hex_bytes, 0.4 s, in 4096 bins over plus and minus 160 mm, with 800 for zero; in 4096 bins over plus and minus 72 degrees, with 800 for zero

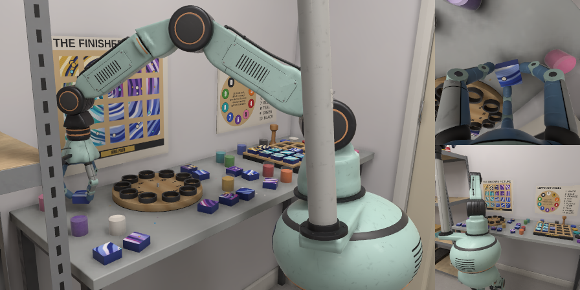R -354 393 977, 1 100 0, -73 1 68, 49, tips 0 -34 146, 28 16 146, -28 16 146. Base. Camera 1297, 1 25 97, 100 -2 0

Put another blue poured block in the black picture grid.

4647376B97F9809955C2C800800800800800800800800800800800800
